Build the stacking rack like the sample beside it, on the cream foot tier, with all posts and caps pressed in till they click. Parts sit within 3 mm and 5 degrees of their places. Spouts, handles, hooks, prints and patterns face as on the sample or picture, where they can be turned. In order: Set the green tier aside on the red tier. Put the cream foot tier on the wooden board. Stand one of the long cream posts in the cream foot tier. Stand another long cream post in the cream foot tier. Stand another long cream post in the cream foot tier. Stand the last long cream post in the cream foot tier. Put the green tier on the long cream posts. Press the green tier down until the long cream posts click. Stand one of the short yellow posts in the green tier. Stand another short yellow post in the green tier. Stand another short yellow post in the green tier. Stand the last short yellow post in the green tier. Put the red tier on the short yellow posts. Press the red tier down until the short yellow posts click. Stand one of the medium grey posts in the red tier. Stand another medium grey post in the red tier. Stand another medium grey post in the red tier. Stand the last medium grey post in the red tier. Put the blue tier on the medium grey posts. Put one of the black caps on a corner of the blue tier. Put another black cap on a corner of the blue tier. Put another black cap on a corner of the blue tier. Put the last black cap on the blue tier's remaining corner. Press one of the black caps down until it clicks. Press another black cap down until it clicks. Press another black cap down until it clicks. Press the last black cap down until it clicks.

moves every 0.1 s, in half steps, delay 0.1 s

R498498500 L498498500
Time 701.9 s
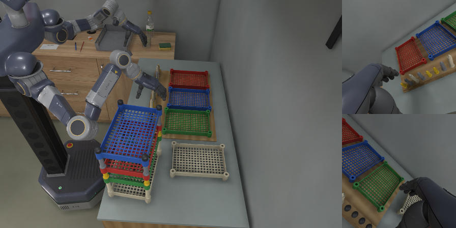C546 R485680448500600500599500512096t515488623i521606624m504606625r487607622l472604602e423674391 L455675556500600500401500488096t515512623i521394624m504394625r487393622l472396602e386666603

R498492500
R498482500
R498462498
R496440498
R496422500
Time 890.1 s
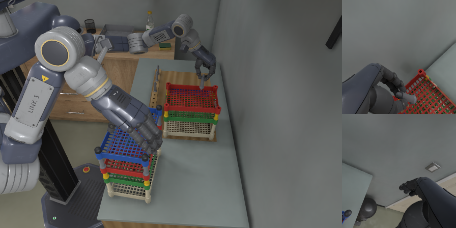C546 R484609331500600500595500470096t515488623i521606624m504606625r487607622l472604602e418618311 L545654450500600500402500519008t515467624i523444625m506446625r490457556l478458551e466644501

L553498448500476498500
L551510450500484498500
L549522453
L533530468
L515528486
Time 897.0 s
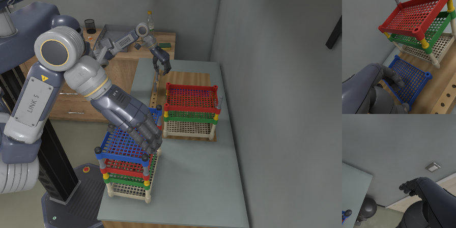C546 R483609331500600500595500470096t515488623i521606624m504606625r487607622l472604602e418618311 L493693516500600500411500546032t515477625i524430626m506430625r490460566l479461560e408681521

L460578544e493556432
L475570527e504542441
L487550511e510528457
L494528505e509514475
hold
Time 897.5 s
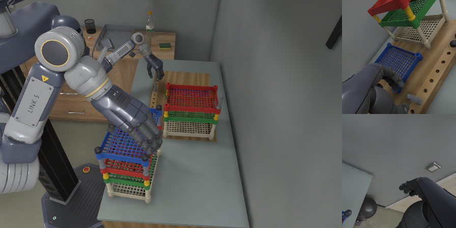C546 R484609331500600500595500470096t515488623i521606624m504606625r487607622l472604602e418618311 L485711525500600500412500547032t515477625i524430626m506430625r490460566l479461560e405694506

hold
hold
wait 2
L500498498
hold
L498498498
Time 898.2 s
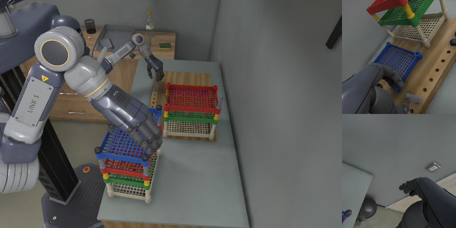C546 R483609331500600500595500470096t515488623i521606624m504606625r487607622l472604602e418618311 L485712525500600500412500547032t515477625i524430626m506430625r490460566l479461560e406694504

hold
hold
L498510498t500495500i500505500m500504500
L498520496t500494500i500506500m500505500
L498530496t500494500i500506500m500505500e502512480
L498536496t500495500i500507500m500505500e507514473
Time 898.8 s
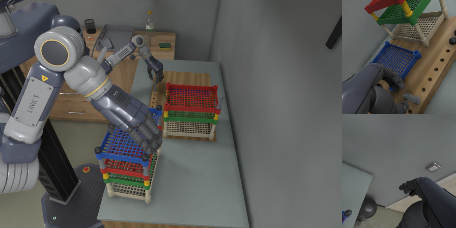C546 R483609331500600500595500470096t515488623i521606624m504606625r487607622l472604602e418618311 L485715524500600500412500547023t515472625i524434626m506434625r490460566l479461560e406695503

L498532498t500495500i500506500m500505500
L498522500t500495500i500507500m500505500
L498510498t500495500i500507500m500505500
L498502498t500495500i500507500m500505500
Lt500498499i499503499m500501499
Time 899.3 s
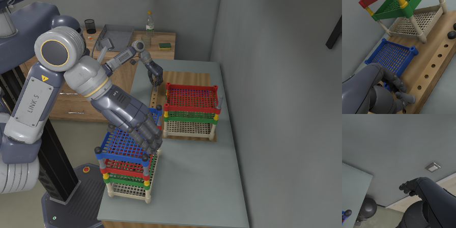C546 R483609331500600500595500470096t515488623i521606624m504606625r487607622l472604602e418618311 L485721524500600500412500547009t515466625i524443626m506441626r490460566l479461560e406697498

Lt501493497i499503498m500502498r500500499l500500499
Lt501488496i498504498m500504498r500500497l501500497
Lt501487496i499506498m500505498
L498496500r500500497
L498484500i499507497r500500497l501500498
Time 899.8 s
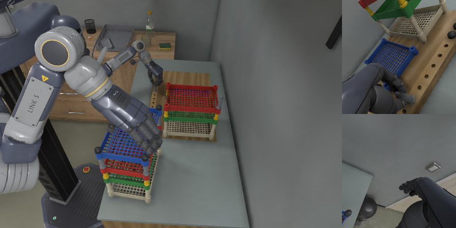C546 R483609331500600500595500470096t515488623i521606624m504606625r487607622l472604602e418618311 L485721524500600500412500547007t515465624i524444626m506441625r490460563l479461557e406697498

L498466500l500500498
L502438498r500500497l500500498
L507414493i498505498r500500497l500500498
L522404482
L539408470t502489496r500499497l500499498
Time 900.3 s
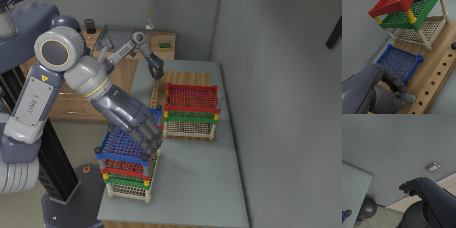C546 R483609331500600500595500470096t515488623i521606624m504606625r487607622l472604602e418618311 L486708523500600500412500547007t515465624i524445625m507441625r490460560l479461554e409695504

L556418460500492500500
L567428453500484500500
L575438448500482500500t502489497r499499499l500499499e560462520
L579446446500484500500
L579450444500486500500
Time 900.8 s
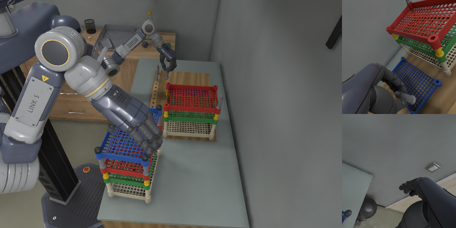C546 R484609331500600500595500470096t515488623i521606624m504606625r487607622l472604602e418618311 L505686511499600501407499537007t515465624i524444626m507441625r490459557l478459552e424685512

L579450444500486498500r500498499l500499499
L579450444500486498500
L579450444500486498500
L579450444500488498500
L579448446500488498500e570438477
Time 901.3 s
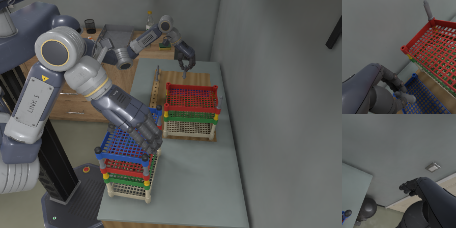C546 R484609331500600500595500470096t515488623i521606624m504606625r487607622l472604602e418618311 L528672496499600500403499525007t515464624i524444626m507441625r490457556l478458551e444672511

L579448446500486498500e568432473
L579450444500486498500
L579452444500482498500
L577458444502480498500
L571474448502486498500
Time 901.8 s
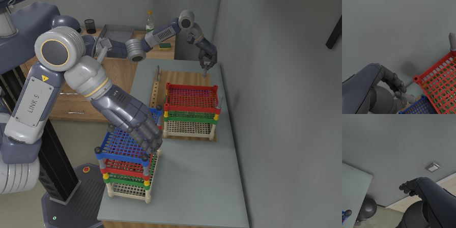C546 R483609331500600500595500470096t515488623i521606624m504606625r487607622l472604602e418618311 L552659481499600500401499510007t515464624i524444626m507441625r490457556l478458551e462653502

L562490457500492498500m499506497
L540510474
L517522490
L502518500
hold
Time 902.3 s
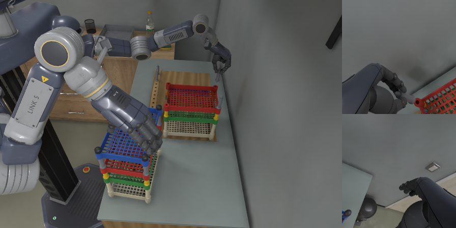C546 R483609331500600500595500470096t515488623i521606624m504606625r487607622l472604602e418618311 L564660472500600500400500505007t515465624i524444626m506441625r490457556l478458551e470644490

hold
hold
hold
hold
hold
L496500500
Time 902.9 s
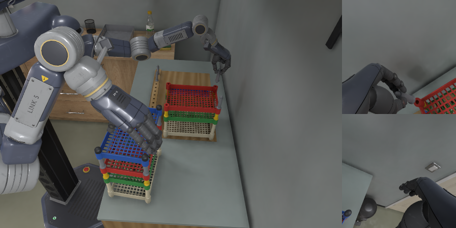C546 R483609331500600500595500470096t515488623i521606624m504606625r487607622l472604602e418618311 L564660472500600500400500505007t515465624i524444626m506441625r490457556l478458551e470644490

hold
L496498500
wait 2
L496510500
L496524500
L496530502
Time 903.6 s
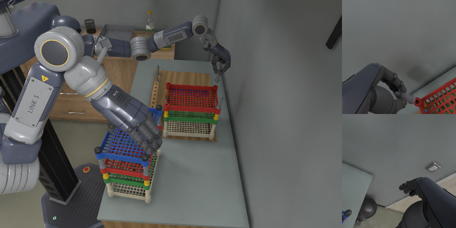C546 R483609331500600500595500470096t515488623i521606624m504606625r487607622l472604602e418618311 L564661473500600500400500505007t515465624i524444626m506441625r490457556l478458551e470645491

L498526502
L498522500
L496518498
hold
L496502500
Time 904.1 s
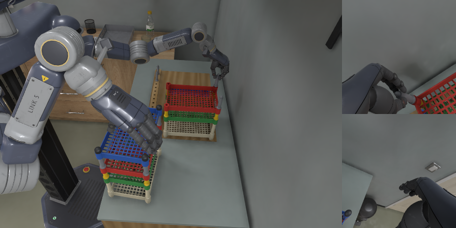C546 R483609331500600500595500470096t515488623i521606624m504606625r487607622l472604602e418618311 L564668473500600500400500505007t515465624i524444626m506441625r490457556l478458551e468650491

hold
hold
Lt500492498i499505499m500504499
Lt500497499i500502499m500501499
Lt500501500i500499500m500499500
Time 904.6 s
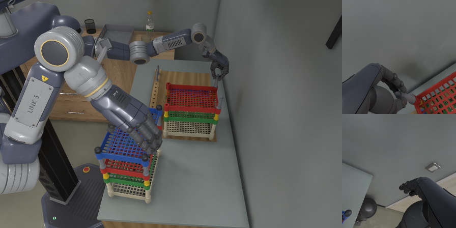C546 R483609331500600500595500470096t515488623i521606624m504606625r487607622l472604602e418618311 L564669473500600500400500505007t515465624i524444626m506441625r490457556l478458551e468650491

Lt500502500i500498500m500498500
Lt500503500i500496500m500497500
Lt500504500i500496500m500496500
Lt500510500i500487500m500490500r500502504l501502503
Lm500493500l501503505
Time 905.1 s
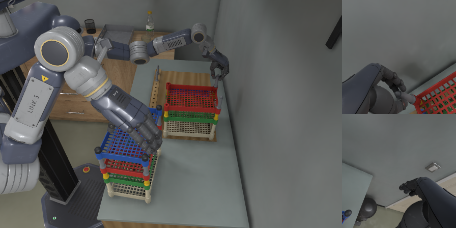C546 R483609331500600500595500470096t515488623i521606624m504606625r487607622l472604602e418618311 L564669473500600500400500505015t515468624i524440626m506437625r490457556l478458551e468650491

Li499492500r500502507l500501503
Lm501499500r500500504l500501505
Lr500500504
Ll501501504
Lr500500502
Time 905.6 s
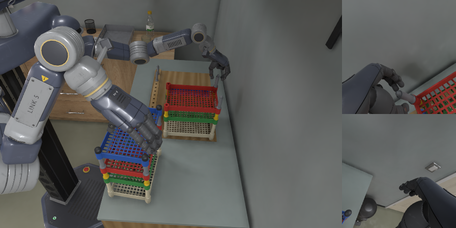C546 R483609331500600500595500470096t515488623i521606624m504606625r487607622l472604602e418618311 L564669473500600500400500505032t515477624i523429626m506430625r490459563l478461558e468650491

Lr500500502
L498496498
L498492498r500501501
L496488500
L496480500
L496470500
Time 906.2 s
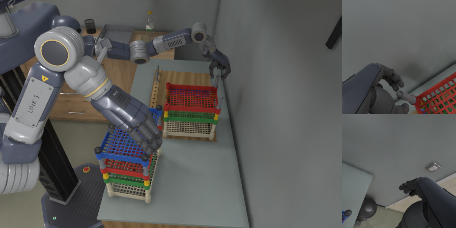C546 R483609331500600500595500470096t515488623i521606624m504606625r487607622l472604602e418618311 L564668473500600500400500505032t515477624i523429626m507430625r490460566l479461559e469650491

L496452500e508466499
L490442505e508460503
L472458525e496486521
L454482545500502500500
L440508563500506500500
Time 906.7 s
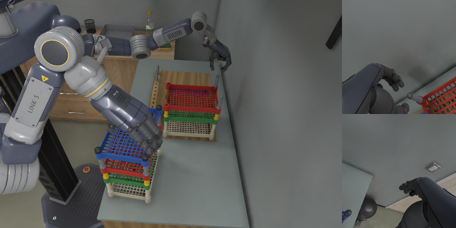C546 R483609331500600500595500470096t515488623i521606624m504606625r487607622l472604602e418618311 L561657475500600500400500505032t515477624i523429626m507430625r490460566l479461559e469644493

L433526569500512500500
L431538572500514502500
L433542569500512502500
L433544567500510502500
L433544567500508500500e441548536
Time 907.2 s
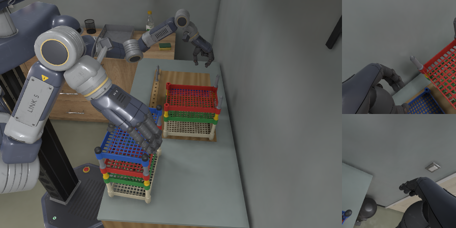C546 R483609331500600500595500470096t515488623i521606624m504606625r487607622l472604602e418618311 L544664493500600500401500515032t515477624i523429626m507430625r490460566l479461559e457659507

L433542567500508500500
L433542567500508502500
L433544567500510502500
L433544567500510500500
L433544567500508500500
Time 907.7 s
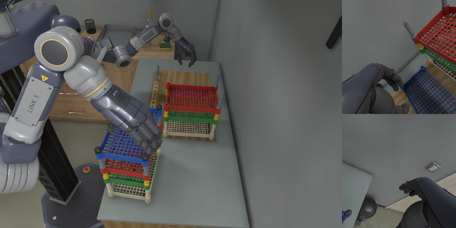C546 R483609331500600500595500470096t515488623i521606624m504606625r487607622l472604602e418618311 L525676512500600501403500523032t515477624i523429626m507430625r490460566l479461559e440672515

L432542565500508500500
L435542567500508502500
L435542567500510502500e451518511
L433544567500510500500e453516511
L433546567500510500500e456514507
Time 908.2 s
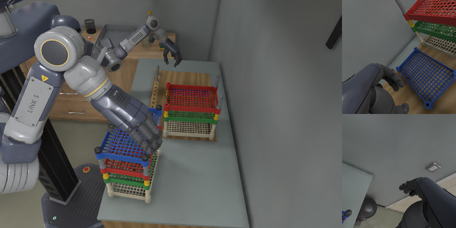C546 R483609331500600500595500470096t515488623i521606624m504606625r487607622l472604602e418618311 L507689531500600501405500531032t515477624i523429626m507430625r490460566l479461559e425680517

L436548565500512500500
L440552561500510500500
L447558552500506502500
L456558543
L472546525
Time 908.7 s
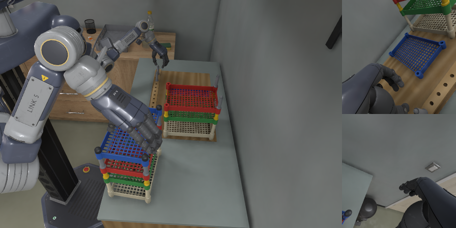C546 R483609331500600500595500470096t515488623i521606624m504606625r487607622l472604602e418618311 L490704548500600500408500539032t515477624i523429626m507430625r490460566l479461559e414683517

L487532509
L494514503
hold
hold
hold
hold
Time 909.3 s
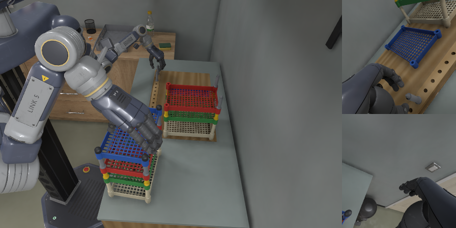C546 R483609331500600500595500470096t515488623i521606624m504606625r487607622l472604602e418618311 L487711552499600500408499539032t515477624i523429626m507430625r490460566l479461559e412685516

L500498498
hold
hold
L498496498
hold
hold
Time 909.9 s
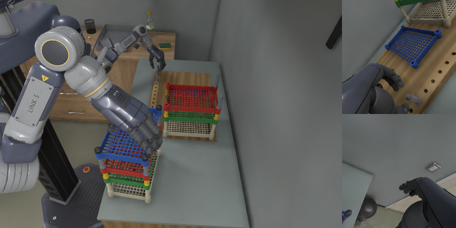C546 R483609331500600500595500470096t515488623i521606624m504606625r487607622l472604602e418618311 L487711551499600500408499539032t515477624i523429626m507430625r490460566l479461559e412685516

L498510496t500495500i500506500m500505500
L498522496
L498532496t500495500i500507499m500505500
L498536496t500496500i500507499m500505500
L498530498t500496500i500506500m500505500
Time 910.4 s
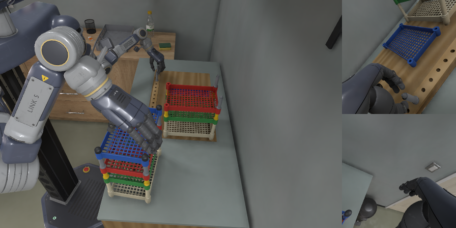C546 R483609331500600500595500470096t515488623i521606624m504606625r487607622l472604602e418618311 L487717551499600500408499539021t515472624i523436625m507435625r490460566l479461559e412687514

L498522498t500496500m500505500
L498510498t500496500i500504500m500505500
L498502498t500495500i500506500m500505500
Lt500499500m500505500
Lt500497499i500501499m500501499
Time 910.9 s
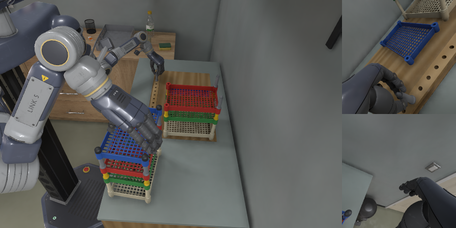C546 R483609331500600500595500470096t515488623i521606624m504606625r487607622l472604602e418618311 L487721551500600500408499539010t515468625i524443626m507442626r490460566l479461559e412688513

Lt501492497i499502498m499502498r500500498l500500499
Lt502486496i499503498m499503498r500500497l501500497
Li499505498m499505498r500500497
Lt501489497i499506498r500500497l501499497
L498490498r500500497l501500497
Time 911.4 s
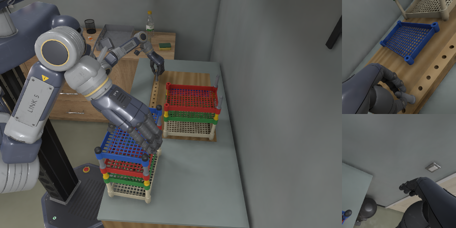C546 R483609331500600500595500470096t515488623i521606624m504606625r487607622l472604602e418618311 L487721551499600500408499539008t515465624i524443625m506442625r490460563l479461557e412688513

L498478500m500506497r500500497l500500498
L498458496r500500497l500500498
L497436490e497488514
L495424470t500490497r500499497l500499498
L492424445
